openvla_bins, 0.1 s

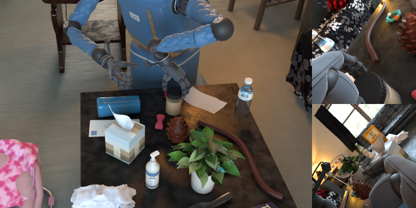R -105 -138 1807, 96 22 -14, -25 61 -75, 96, tips 17 -13 122, 29 102 125, 6 107 125, -18 107 121. L 82 -58 1816, -3 77 64, -92 -27 28, 74, tips 17 -3 123, 28 -94 125, 6 -93 124, -14 -43 57. Camera 1692, 3 -77 -64

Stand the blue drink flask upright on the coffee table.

128 128 128 128 128 128 255 128 128 128 128 128 128 128 128 128 128 128 128 128 128 128 128 128 128 241 128 127 128 128 128 128 128 129 128 128 129 129
